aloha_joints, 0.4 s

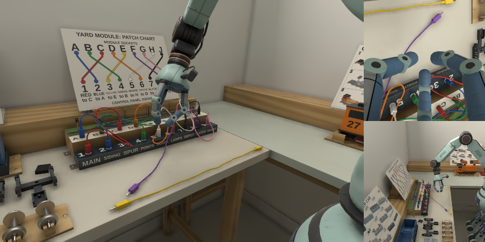R joints 4 27 104 30 59 -77, 422 74 143, -20 44 -88, 63 74 23, 21, tips 0 -19 147, 16 9 147, -16 10 147. Torso joints 271. Base. Camera -39 349 326, 76 -56 -33, -58 -81 4
[0.075, 0.471, 1.821, 0.531, 1.031, -1.352, 0.15, 0.000, -0.019, 0.147, 0.016, 0.009, 0.147, -0.016, 0.010, 0.147, 0.271, 0.000, 0.000, 0.000]

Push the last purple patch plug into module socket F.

[0.000, 0.572, 1.909, 0.720, 0.958, -1.516, 0.15, 0.000, -0.018, 0.147, 0.016, 0.010, 0.146, -0.016, 0.010, 0.147, 0.271, 0.000, 0.000, 0.000]
